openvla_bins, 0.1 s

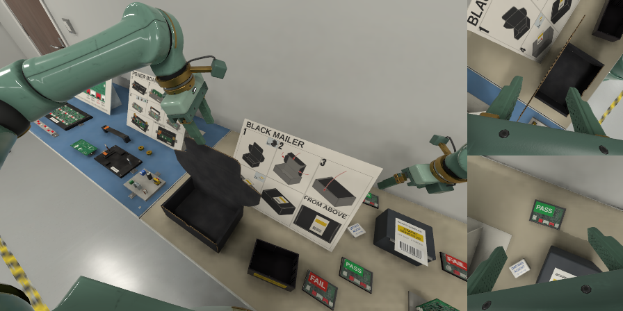R 514 90 561, -1 41 91, 100 -2 2, 110. L -71 -65 450, 27 60 75, -23 80 -56, 60. Base. Camera 633, 0 -70 -72

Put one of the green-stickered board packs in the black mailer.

128 128 128 128 128 128 255 128 128 128 128 128 128 139 132 130 128
